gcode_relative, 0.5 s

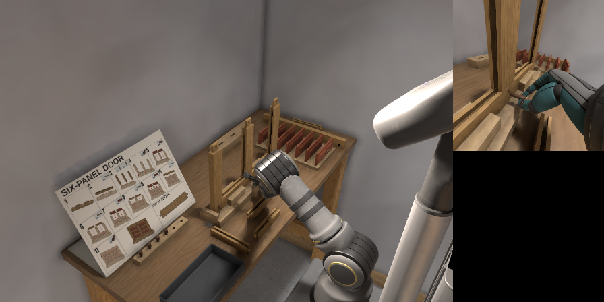R 513 -333 62, 62 -14 -78, 0 -98 18, 3, tips 14 28 104, 14 49 106, 6 38 55. Base. Camera -64 662 979, 48 -67 -56, -81 -58 0

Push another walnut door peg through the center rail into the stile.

G91 G1 X8.7 Y-0.7 Z-0.5 A0.1 B0.7 C-0.5 S0.0
